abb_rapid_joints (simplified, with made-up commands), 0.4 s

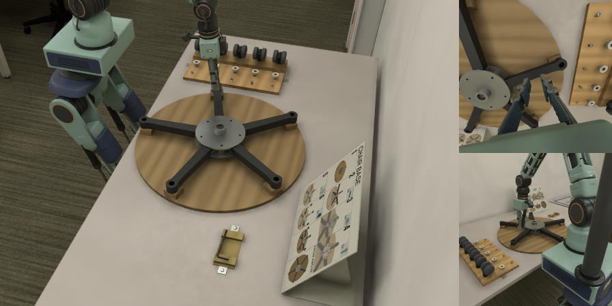R joints 18 25 16 119 -10 32 -8, 472 -24 126, 9 2 -100, -22 97 0, 27. Torso joints 388. Base. Camera 848 -1335 1116, -17 69 -70, 97 25 1
MoveAbsJ [17.9,25.2,16.3,118.9,-10.1,31.9,-7.9], v10, fine, tool0;
g_MoveTo 26.6;
Set_torso [387.8];
Set_base [0.0,0.0,0.0];

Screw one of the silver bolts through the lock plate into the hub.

MoveAbsJ [11.8,24.7,24.9,121.6,-15.7,34.8,-15.0], v300, fine, tool0;
g_MoveTo 26.4;
Set_base [0.1,0.0,0.0];
